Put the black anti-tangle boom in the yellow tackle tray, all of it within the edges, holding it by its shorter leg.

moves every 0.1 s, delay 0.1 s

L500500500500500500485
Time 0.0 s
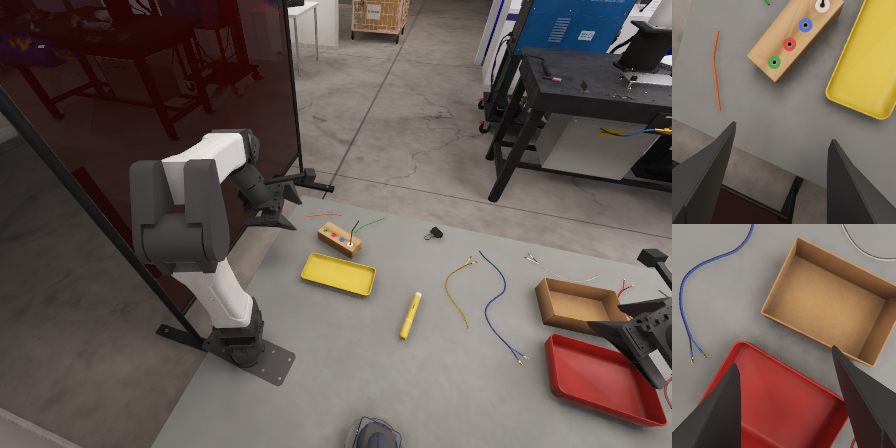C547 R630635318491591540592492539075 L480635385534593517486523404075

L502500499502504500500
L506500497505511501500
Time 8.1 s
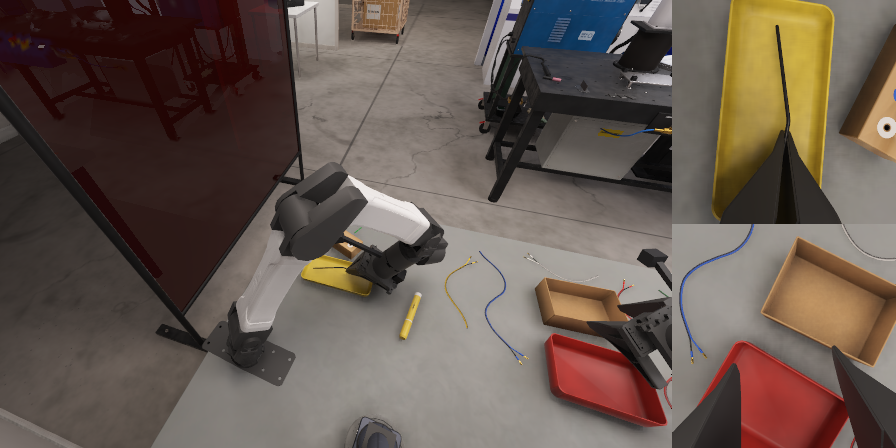C547 R630635318491591540592492539075 L511660360458589518541501591002

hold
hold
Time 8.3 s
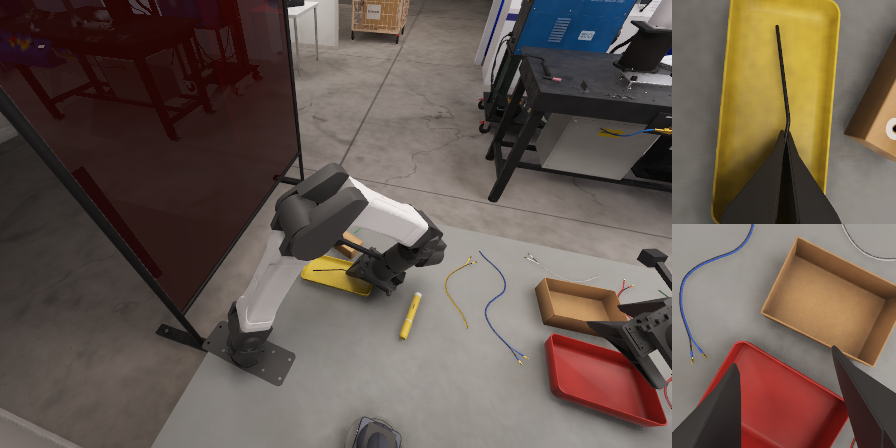C547 R630635318491591540592492539075 L510661360458589518541501591002

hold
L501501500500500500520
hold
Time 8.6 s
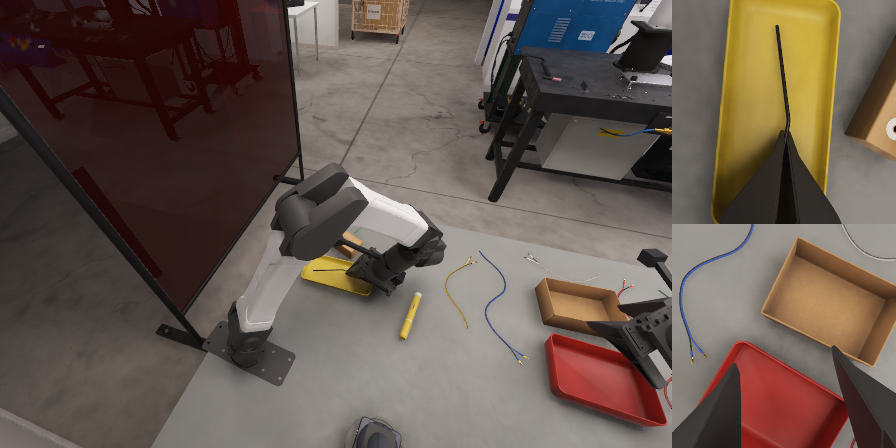C547 R630635318491591540592492539075 L510661359458589518541501591002

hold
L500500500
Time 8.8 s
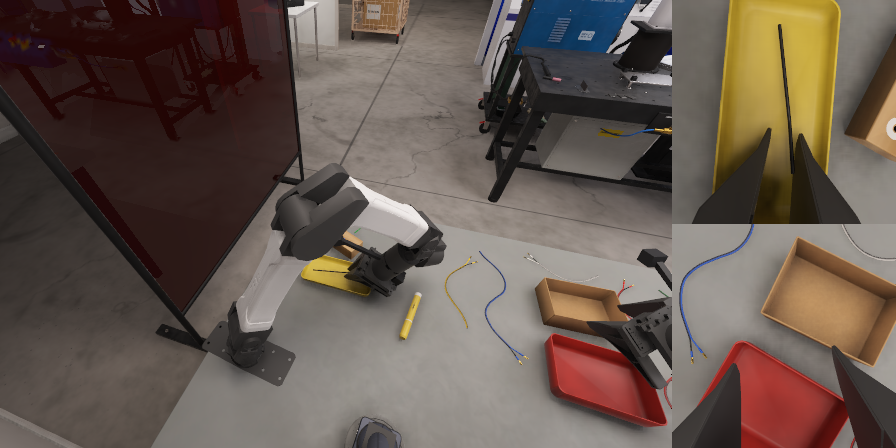C547 R630635318491591540592492539075 L510661359458589518541501591022

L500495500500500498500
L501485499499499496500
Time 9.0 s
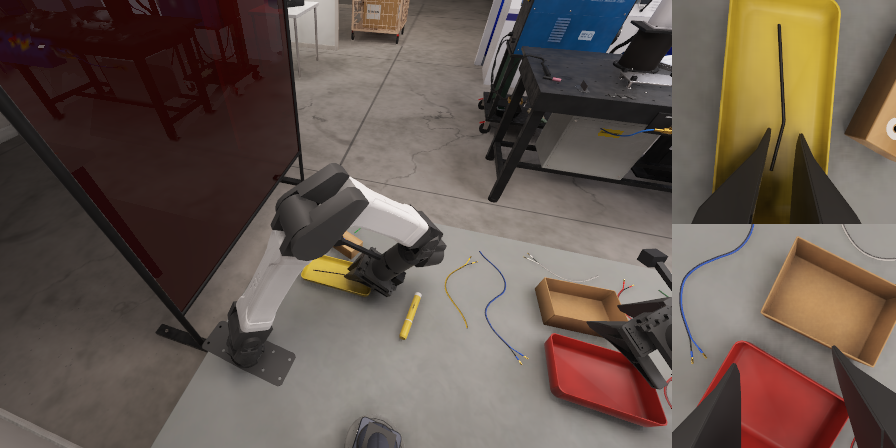C547 R630635318491591540592492539075 L510661360458589518541501591022

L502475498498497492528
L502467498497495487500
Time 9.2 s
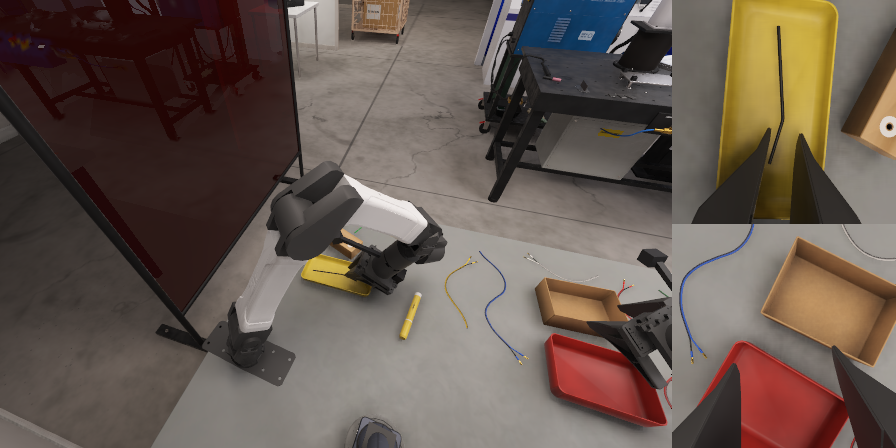C547 R630635318491591540592492539075 L511658359461591517540500592033

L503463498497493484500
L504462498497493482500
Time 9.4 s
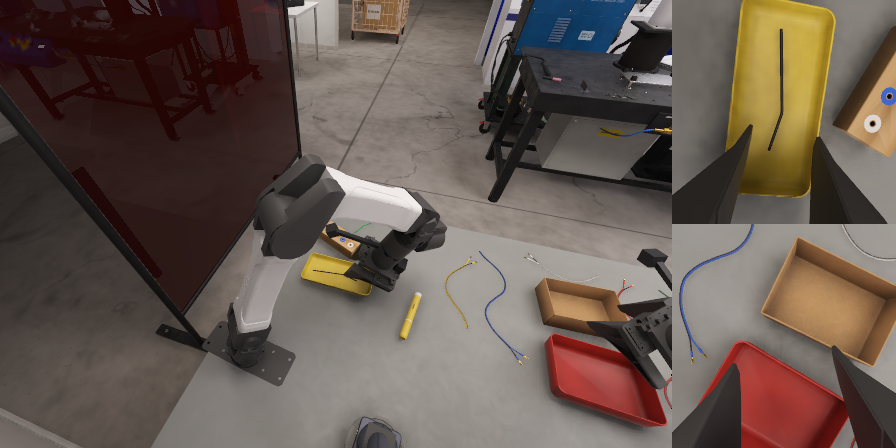C547 R630635318491591540592492539075 L511652359469594514537498593050

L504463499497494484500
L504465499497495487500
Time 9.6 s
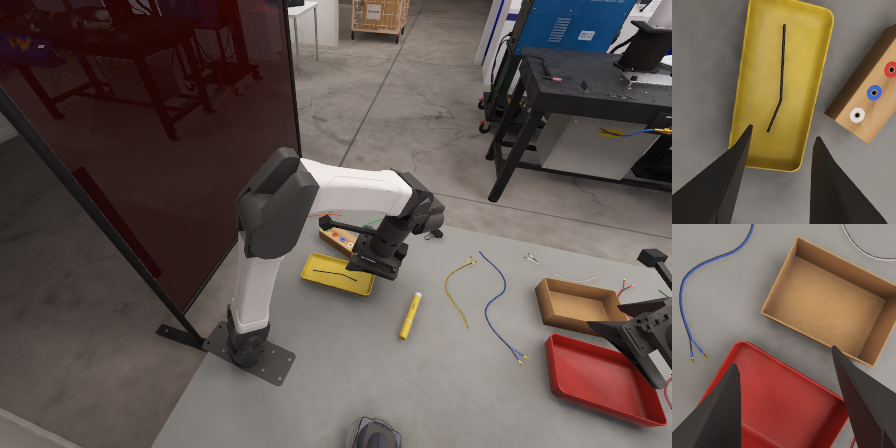C547 R630635318491591540592492539075 L512644359480597511532496595050

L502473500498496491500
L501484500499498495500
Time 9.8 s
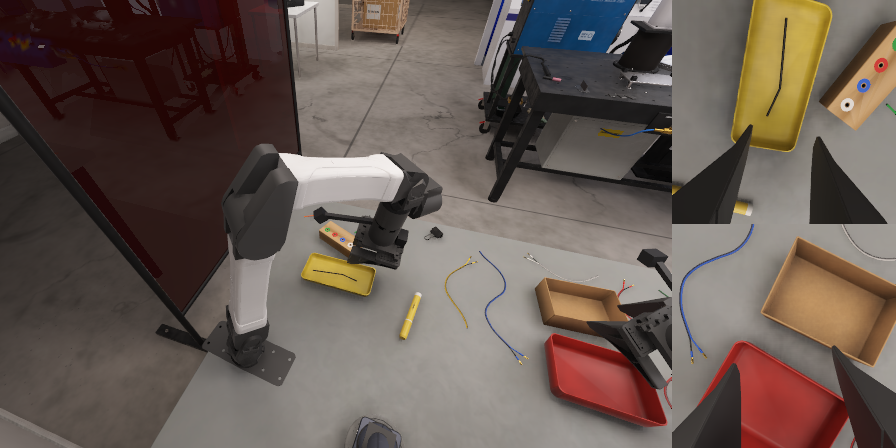C547 R630635318491591540592492539075 L513638359488599509528495596050

hold
hold
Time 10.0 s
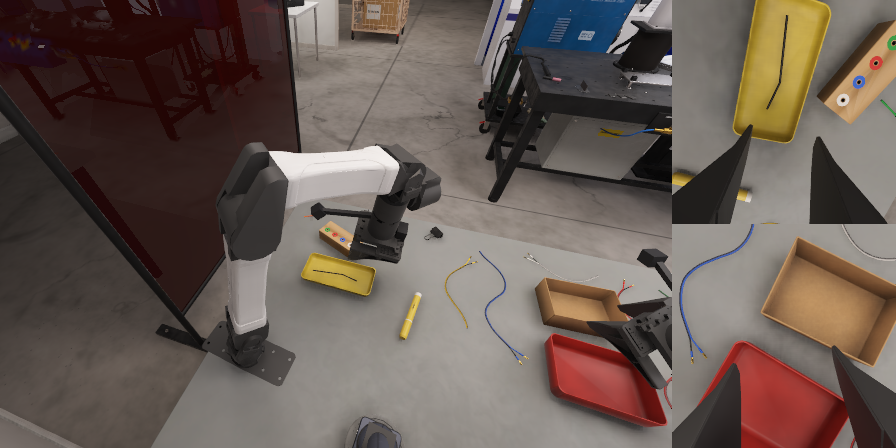C547 R630635318491591540592492539075 L513636359490599508527495596050

hold
hold
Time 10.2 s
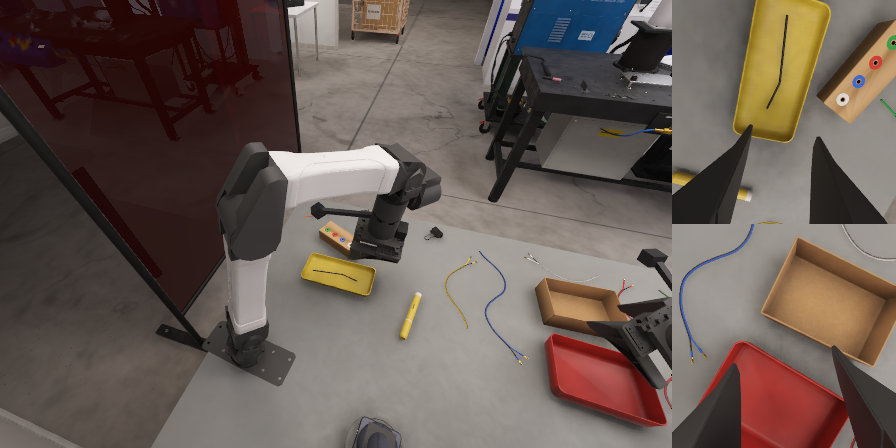C547 R630635318491591540592492539075 L513636359490599509527494596050

hold
hold
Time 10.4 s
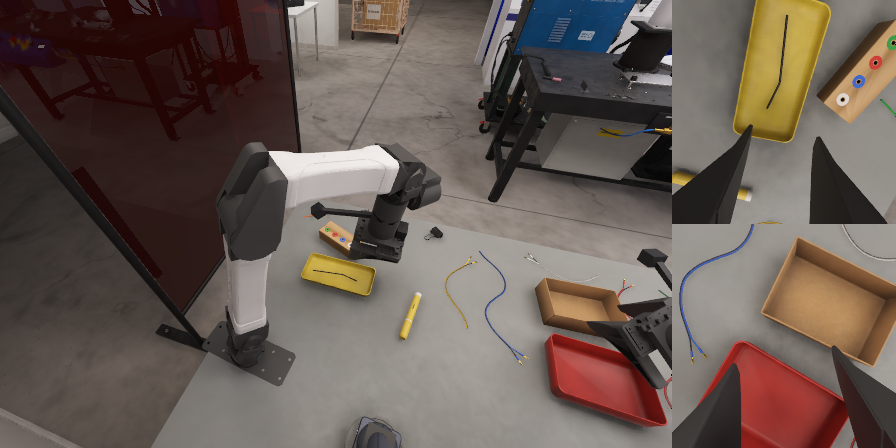C547 R630635318491591540592492539075 L513636359490599509527494596050

hold
hold
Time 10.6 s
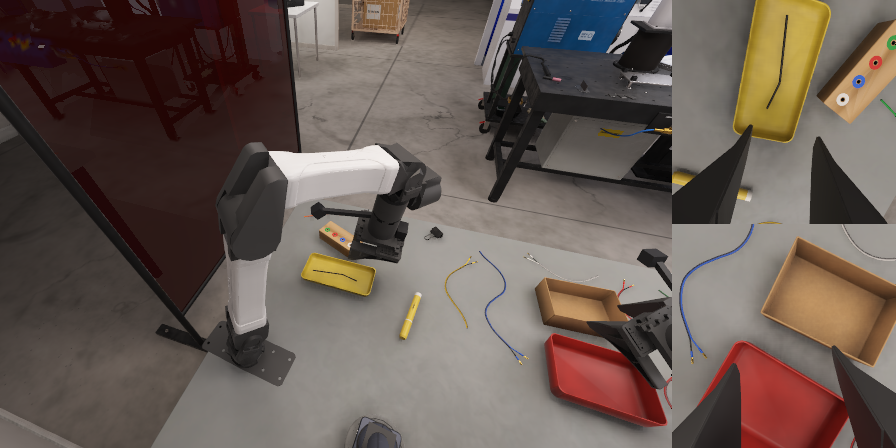C547 R630635318491591540592492539075 L513636359490599509527494596050

hold
hold
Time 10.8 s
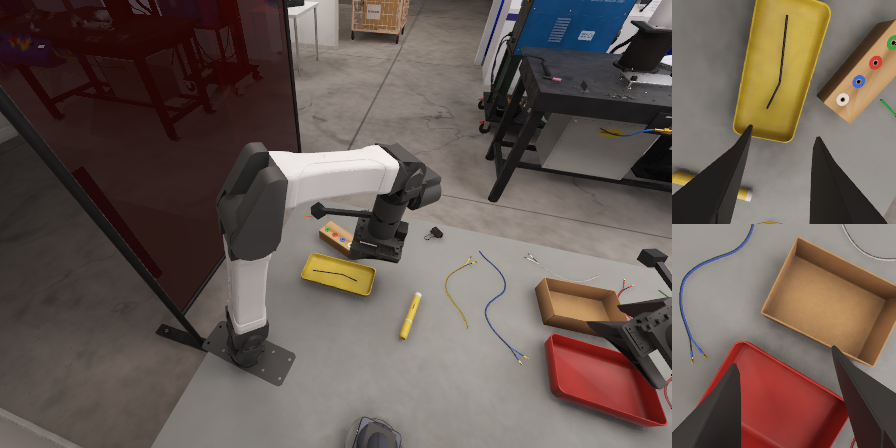C547 R630635318491591540592492539075 L513636359490599509527494596050

done
